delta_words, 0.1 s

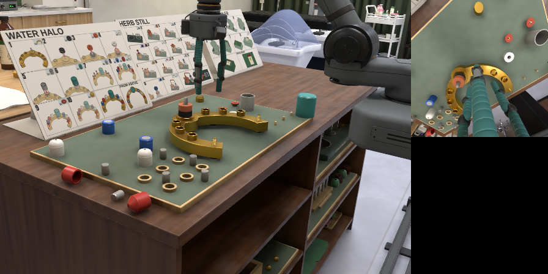R 11 298 1201, 0 100 -1, 44 1 90, 62. Base. Camera 426, 1 35 94, 100 -4 0

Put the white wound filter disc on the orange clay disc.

R right 39 down 18 away 34 tipaway 0 B500500500
